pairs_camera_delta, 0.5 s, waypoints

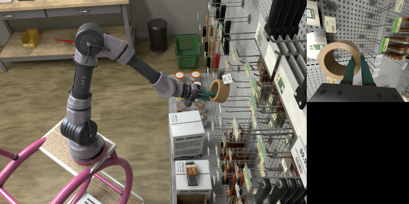R 293 -20 1264, 96 19 23, -30 63 72, 16. Camera 2035, -7 -67 -74

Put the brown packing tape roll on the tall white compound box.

position x=-47 y=-29 z=-1 rotation rx=+0.9 ry=-16.5 rz=+14.2 grip=-15
